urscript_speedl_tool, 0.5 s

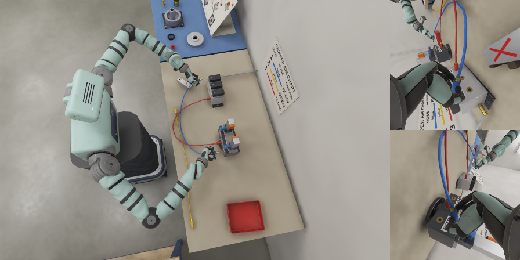R 115 1134 242, 79 59 14, -18 0 98, 5, tips 14 26 90, 15 50 92, 6 37 55. L 28 1137 710, 78 61 14, -18 0 98, 5, tips 15 -26 90, 15 -49 92, 6 -37 53. Base. Camera 1227, 0 95 32, 100 0 0

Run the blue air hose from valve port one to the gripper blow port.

speedl(in_tool([0.002, -0.002, 0.000, 0.00, 0.00, 0.00]), a=5) # right
rq_move(255) # right
set_thumb([0.000, 0.000, 0.000]) # right
set_index([0.000, 0.000, 0.000]) # right
set_middle([0.000, 0.000, 0.000]) # right
speedl(in_tool([0.000, -0.002, 0.000, 0.00, 0.00, 0.00]), a=5) # left
rq_move(255) # left
set_thumb([0.000, 0.000, 0.000]) # left
set_index([0.000, 0.000, 0.000]) # left
set_middle([0.000, 0.000, 0.000]) # left
set_base([0.000, 0.000, 0.000])
